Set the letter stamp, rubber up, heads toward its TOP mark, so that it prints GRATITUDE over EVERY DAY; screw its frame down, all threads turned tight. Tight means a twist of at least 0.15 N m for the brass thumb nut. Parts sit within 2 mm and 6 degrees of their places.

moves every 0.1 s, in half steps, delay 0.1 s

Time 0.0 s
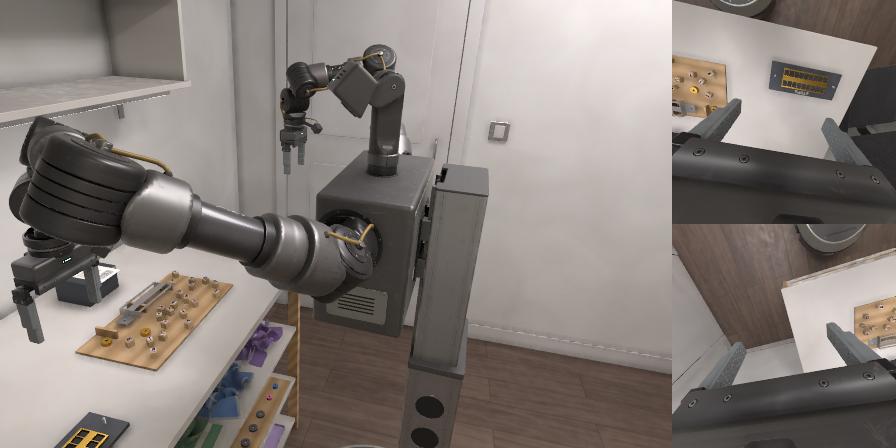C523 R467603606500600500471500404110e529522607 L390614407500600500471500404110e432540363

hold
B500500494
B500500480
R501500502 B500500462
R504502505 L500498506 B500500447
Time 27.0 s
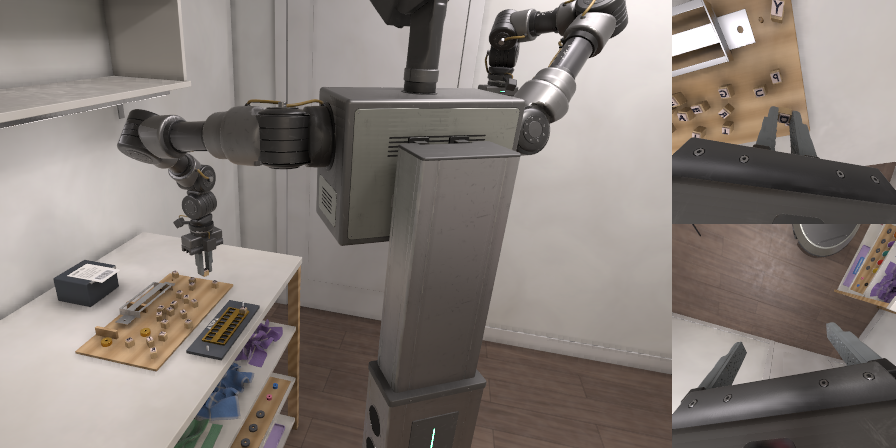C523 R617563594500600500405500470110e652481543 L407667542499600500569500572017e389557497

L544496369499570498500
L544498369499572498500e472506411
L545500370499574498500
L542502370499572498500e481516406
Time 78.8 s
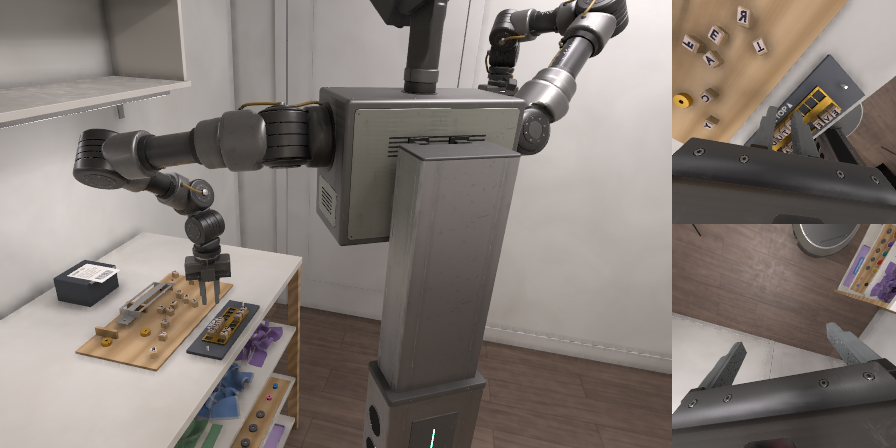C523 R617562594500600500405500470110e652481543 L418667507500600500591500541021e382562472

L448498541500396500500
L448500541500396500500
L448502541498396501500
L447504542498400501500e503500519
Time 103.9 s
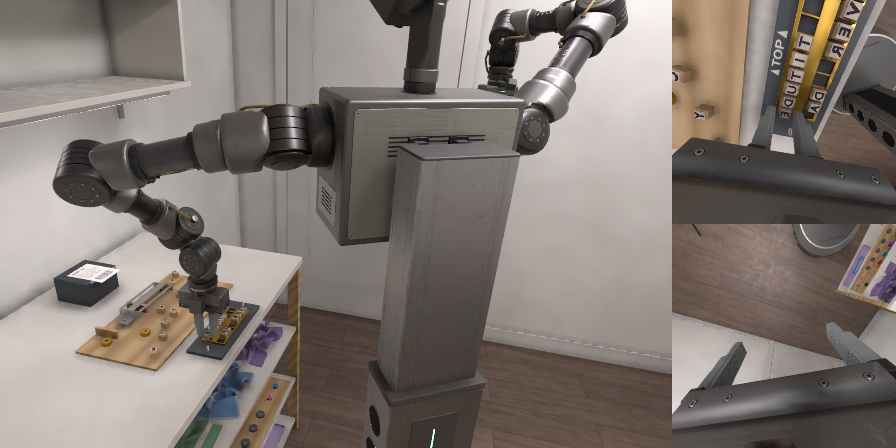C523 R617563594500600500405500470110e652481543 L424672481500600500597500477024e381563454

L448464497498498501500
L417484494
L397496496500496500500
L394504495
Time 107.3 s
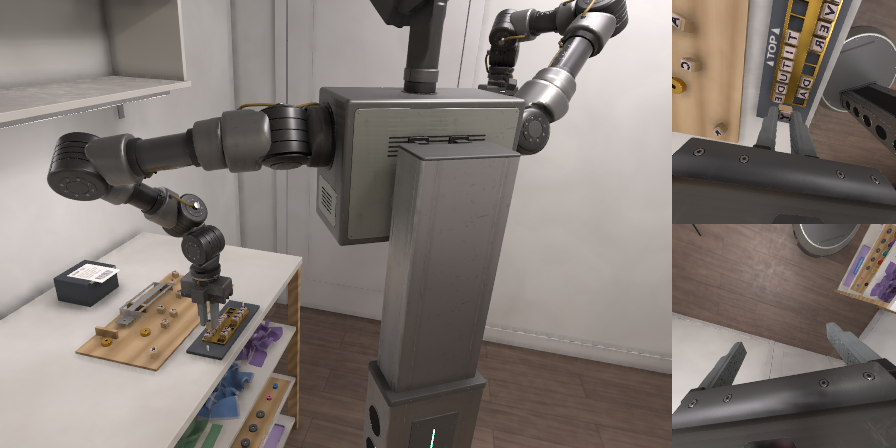C523 R617563594500600500405500470110e652481543 L430668479500600500597500477017e382564457

L512518498
L500514497
L500510500
hold
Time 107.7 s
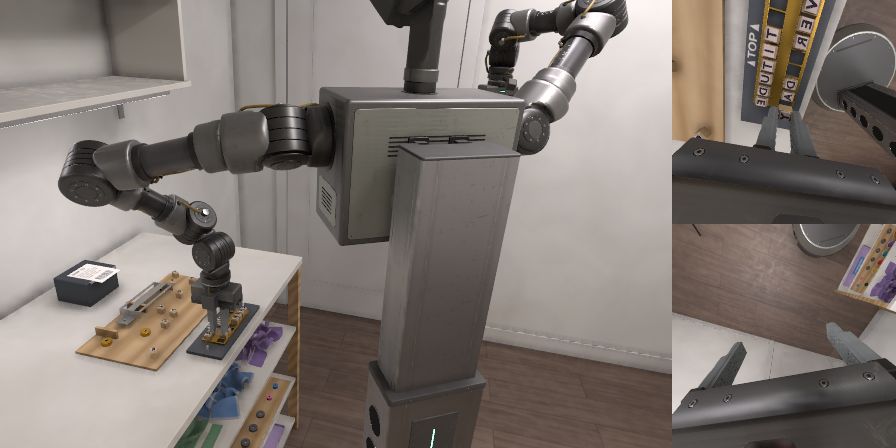C523 R617562594500600500405500470110e652481543 L432671479500600500597500477017e382566459

hold
L500500500
hold
hold
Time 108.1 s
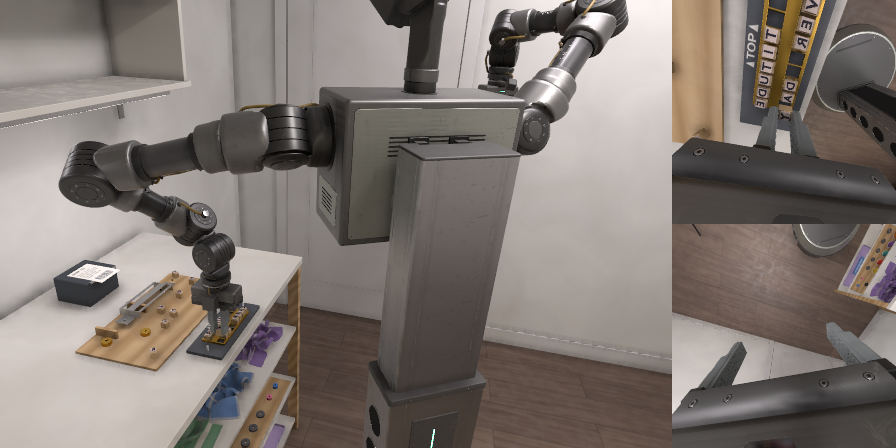C523 R617563594500600500405500470110e652481543 L433671479500600500597500477017e382566459

L500502497
L500504497500502500500
L502508499
L500514500
L500518500
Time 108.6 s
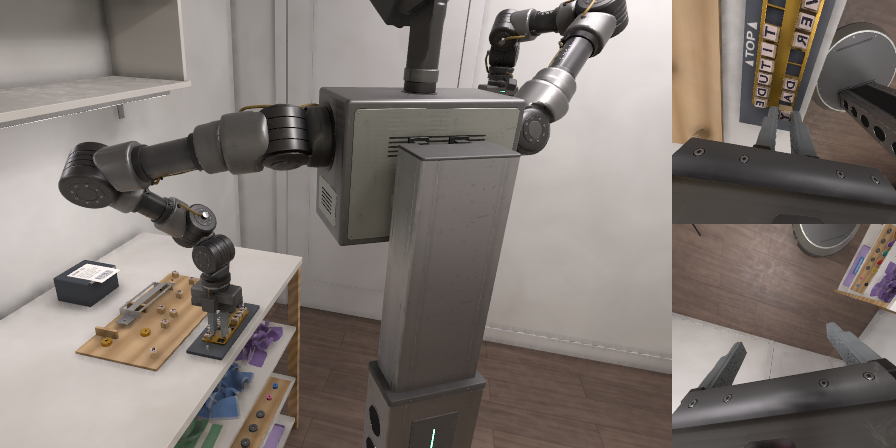C523 R617563594500600500405500470110e652481543 L433673478500600500597500476017e382567459

L500518500
L500514500
L500512500
L500510500
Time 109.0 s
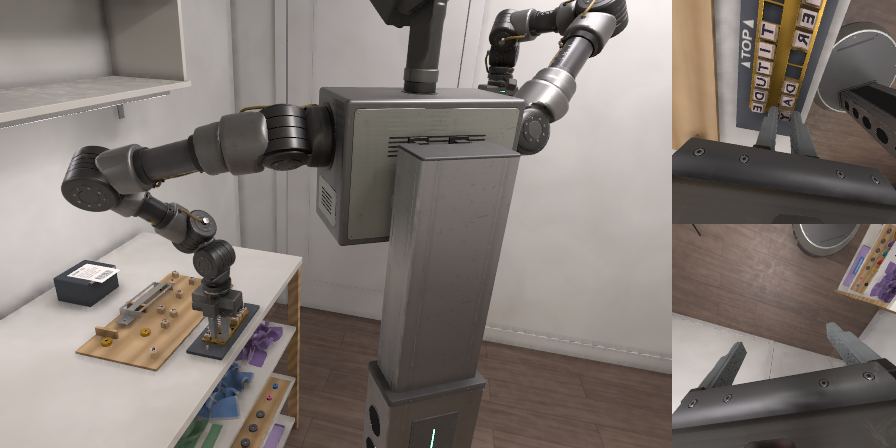C523 R617563594500600500405500470110e652481543 L433676479500600500597500476017e383569460

hold
L499504498
hold
hold
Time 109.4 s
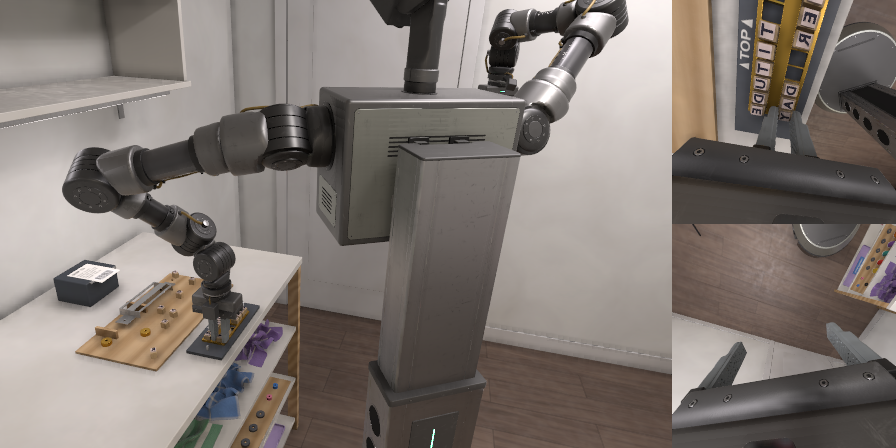C523 R617563594500600500405500470110e652481543 L433677479500600500597500476017e383570460

hold
L502500499500500500514
L502500499500500500507
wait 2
L500500500
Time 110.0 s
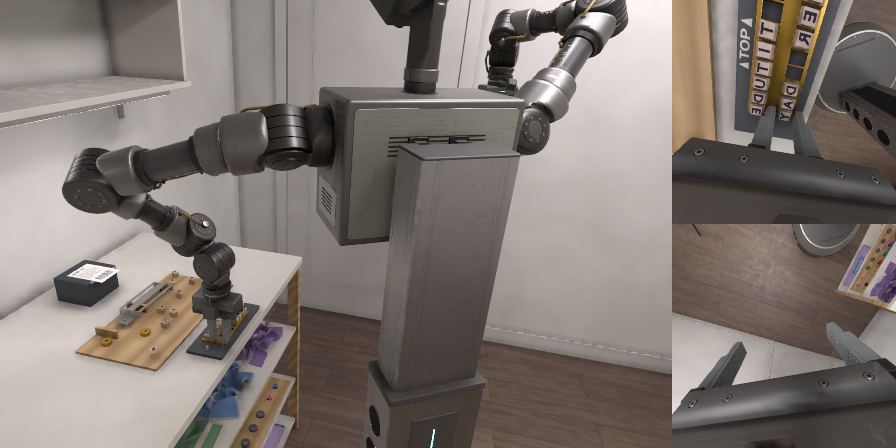C523 R617563594500600500405500470110e652481543 L433677478500600500597500476031e383570459

hold
hold
hold
L500484500
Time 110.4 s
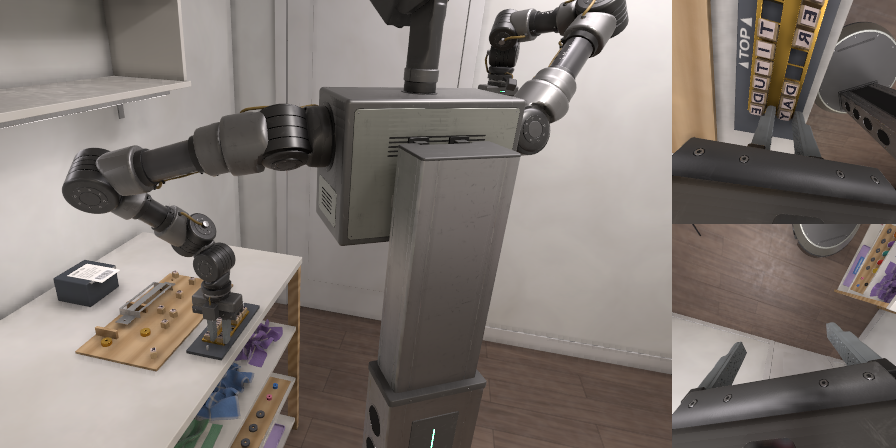C523 R617563594500600500405500470110e652481543 L433677478500600500597500476024e383570459

L500456500
L485444510500502500500
L461454528500508500500
L435474547498516501500
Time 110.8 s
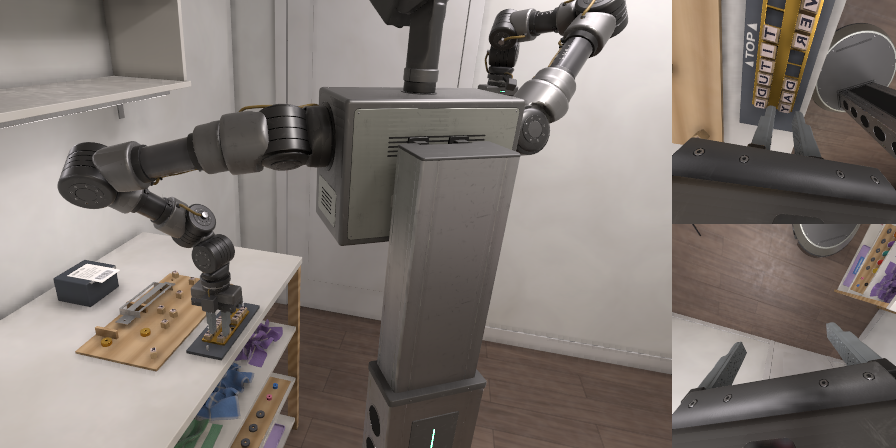C523 R617563594500600500405500470110e652481543 L431669480500600500597500475024e381564457

L412488564498522501500
L399496575500524500500
L393500580500526500500
L399504575500526500500
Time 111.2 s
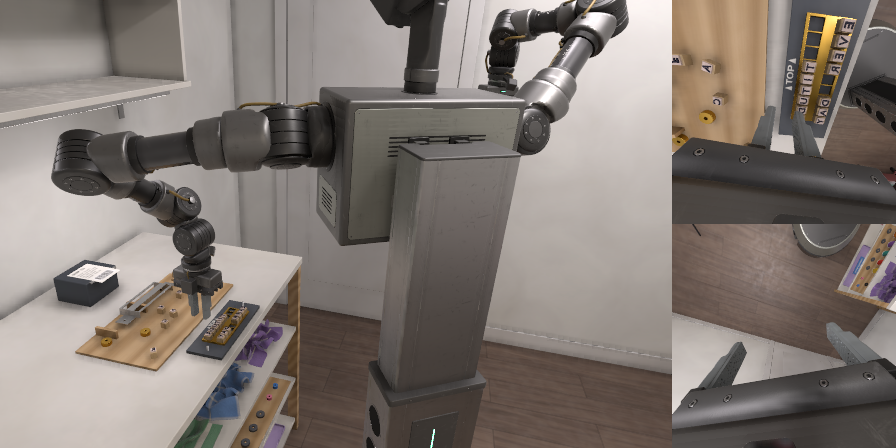C523 R617563594500600500405500470110e652481543 L413667493500600500592500461024e381559457

L408508568501522502500e499492533
L426516552501516502500
L455524533501510502500
L480524514500506500500
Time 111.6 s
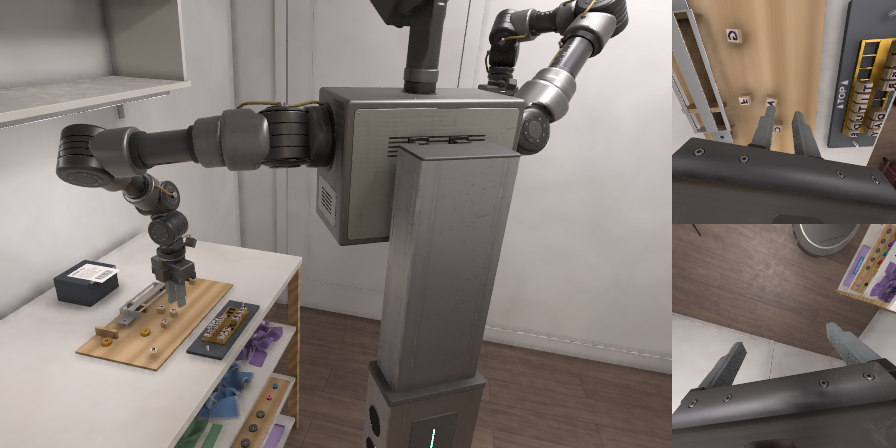C523 R617563594500600500405500470110e652481543 L396669505500600500585500448024e381559463

hold
L498502501
hold
L500500500
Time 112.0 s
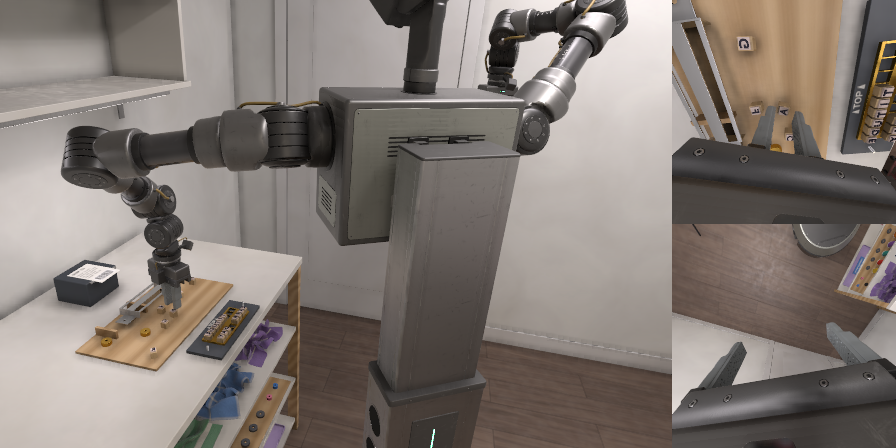C523 R617562594500600500405500470110e652481543 L395672506500600500585500447024e381560464

L500502500
L500514500500498500500
L501526502
L501530502500498500500
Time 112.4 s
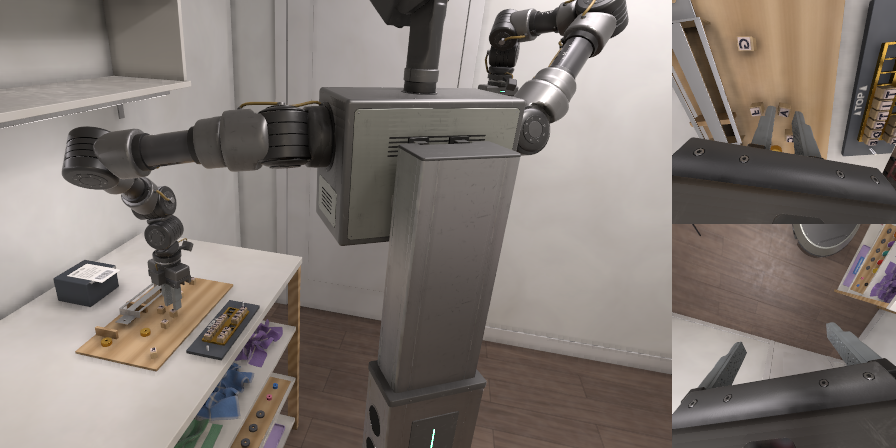C523 R617563594500600500405500470110e652481543 L395674506500600500585500447024e381561465

L501524502
L500514500
L502506499500500500489
hold
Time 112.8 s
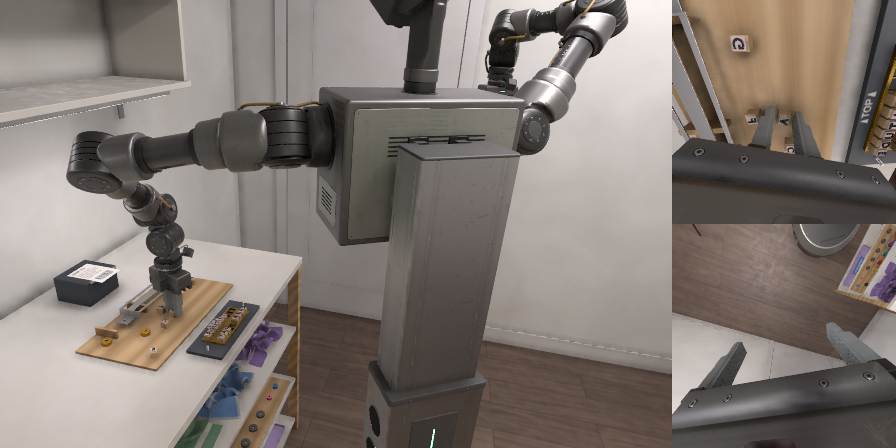C523 R617563594500600500405500470110e652481543 L395678507500600500585500448024e382563467

hold
hold
L500496500
L500472500
L503446500500498500500
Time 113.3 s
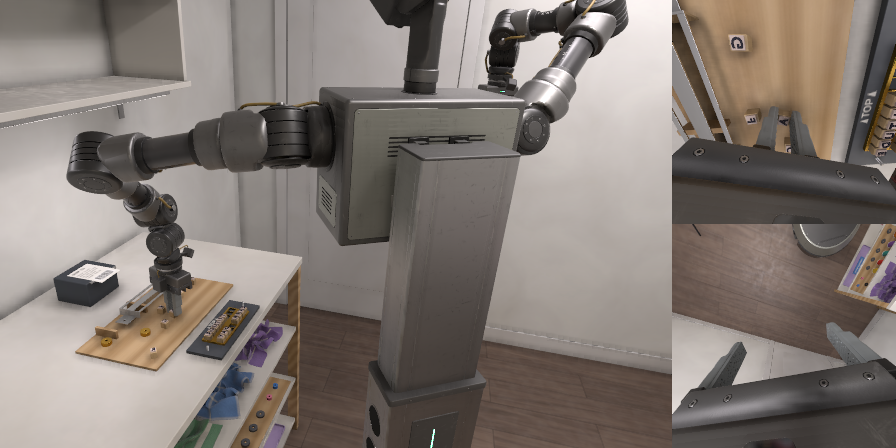C523 R617563594500600500405500470110e652481543 L395677507500600500585500448017e381562466

L526440499500492500500
L555454500500486500500
L588474499498478501500
L612488499500472500500
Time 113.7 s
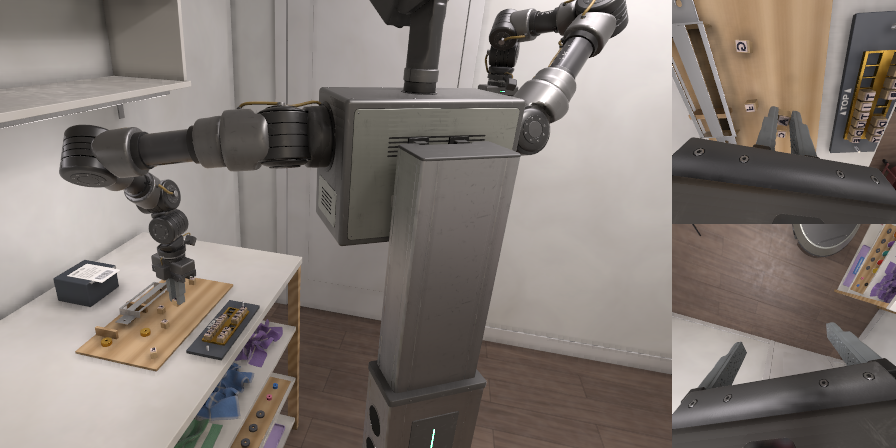C523 R617562594500600500405500470110e652481543 L402667506500600500589500453017e381559464

L621498500500470500500
L615504500499472498500e515530571
L589512500499478498500e517528567
L561520498500484500500
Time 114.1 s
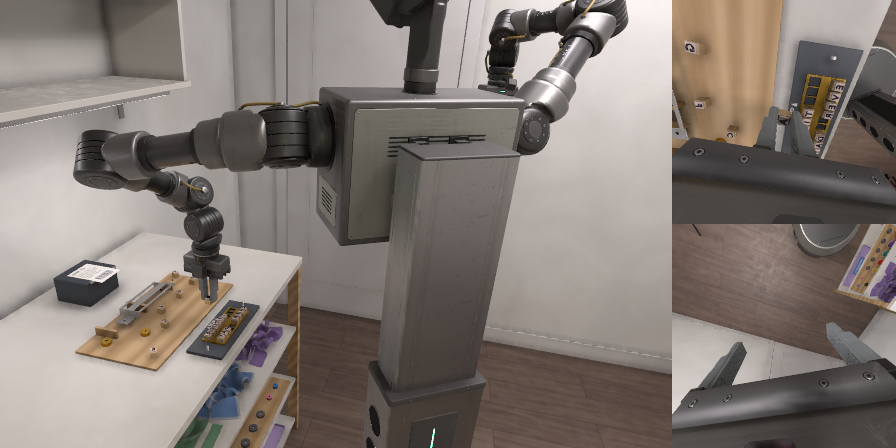C523 R617563594500600500405500470110e652481543 L425666506500600500596500472017e384565477

L531522497
L512518498
L500512500
L498510501
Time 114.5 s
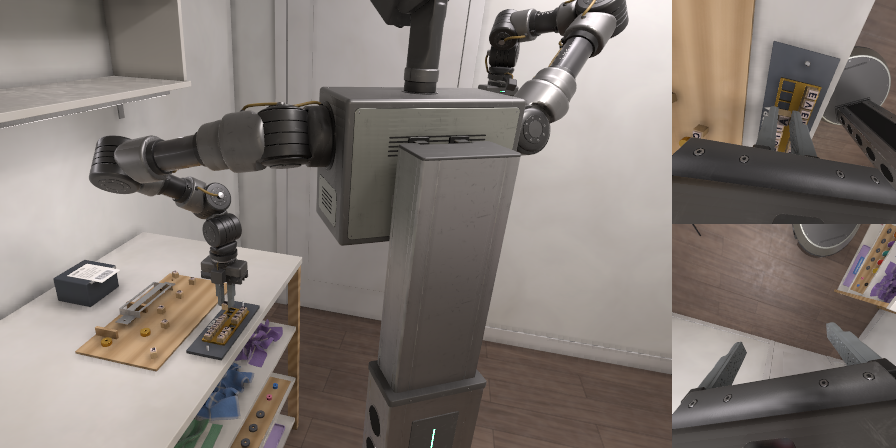C523 R617563594500600500405500470110e652481543 L431670506500600500597500477017e385568480

hold
hold
hold
hold
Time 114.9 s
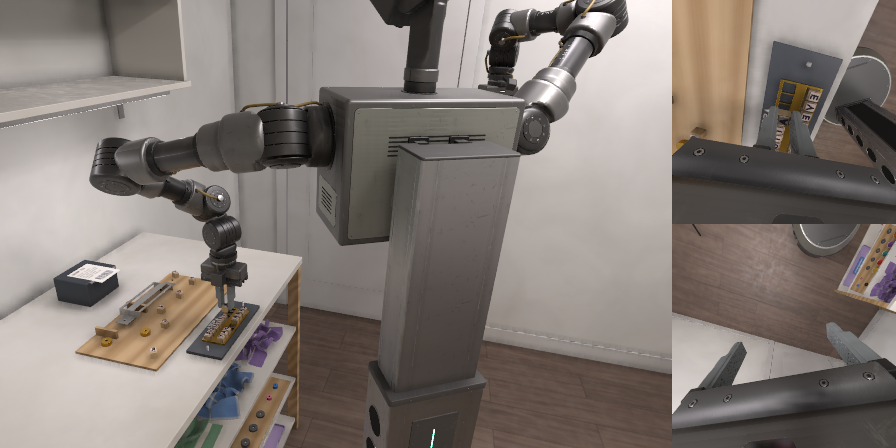C523 R617563594500600500405500470110e652481543 L431671506500600500597500477017e385569480

L500508497
L500518497
L502522499
L500518500
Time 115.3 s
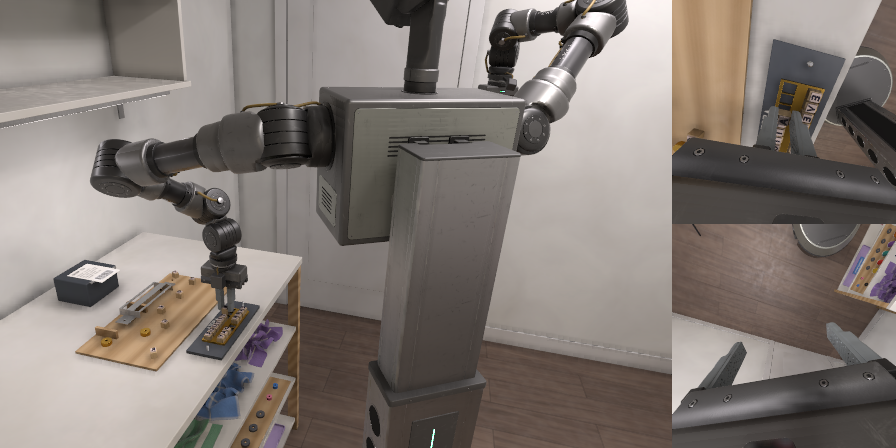C523 R617563594500600500405500470110e652481543 L431674506500600500597500477017e386570480

L500514500
L500512500
L502510499
L502510499
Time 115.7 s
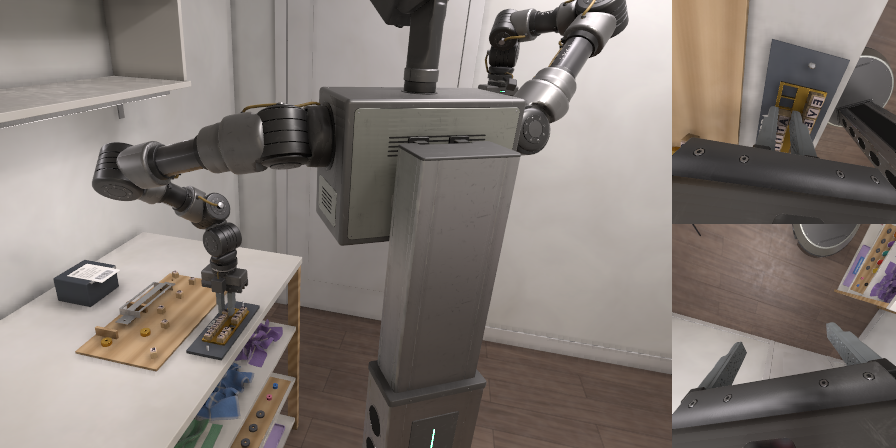C523 R617563594500600500405500470110e652481543 L431677506500600500597500477017e386572480

hold
hold
L499500498
hold
hold
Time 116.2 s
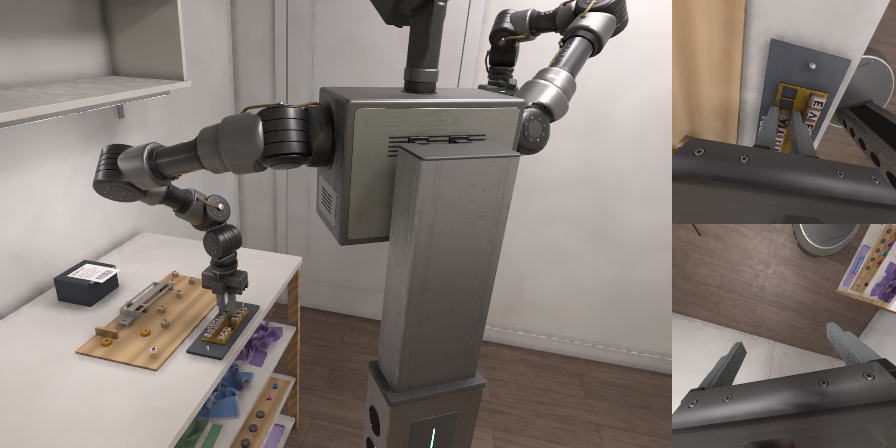C523 R617563594500600500405500470110e652481543 L431677506500600500597500477017e386572480

L499500498500500500515
L499500498500502500507
hold
hold
L501484502
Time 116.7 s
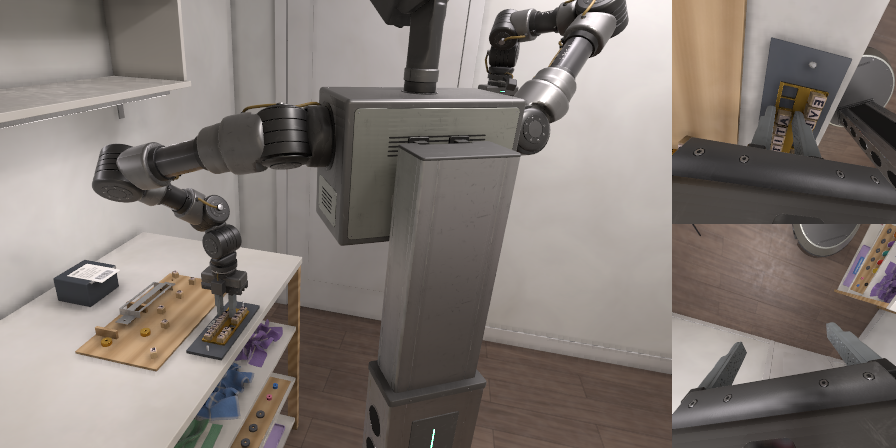C523 R617563594500600500405500470110e652481543 L430677506500600500597500476024e386572480

L501456502
L491444489500484500500
L476454468499456498500
L458474447499426498500
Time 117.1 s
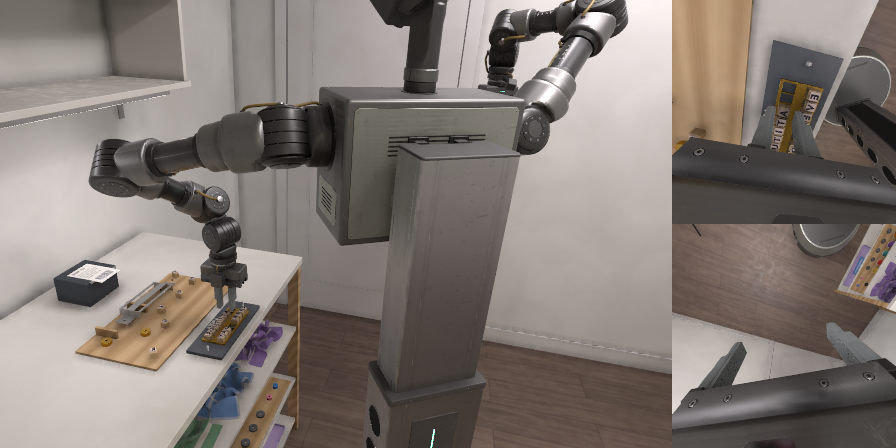C523 R617563594500600500405500470110e652481543 L429669505500600500598500483024e384567475

L446488436500404500500
L443496430500392500500
L443498430500390500500
L445498432500388500500
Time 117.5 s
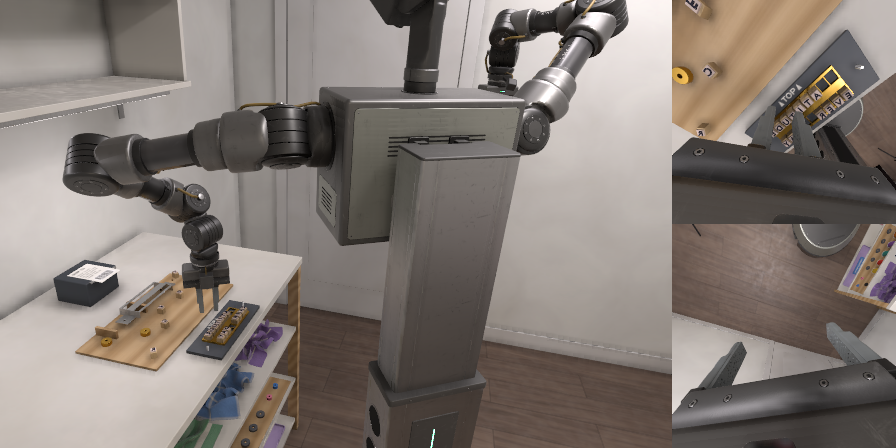C523 R617562594500600500405500470110e652481543 L419667492500600500588500547024e381561456

L446498436500388500500
L444500434500388500500
L445502432500388500500
L445506432500392500500
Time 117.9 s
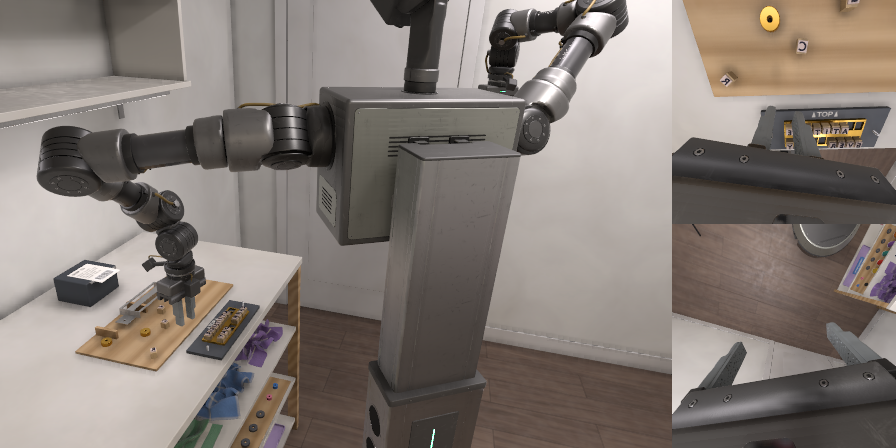C523 R617563594500600500405500470110e652481543 L408667479500600500530500595024e382554440

L443508433500398500500
L452516444499418498500
L471524462500446500500
L486524480500470500500
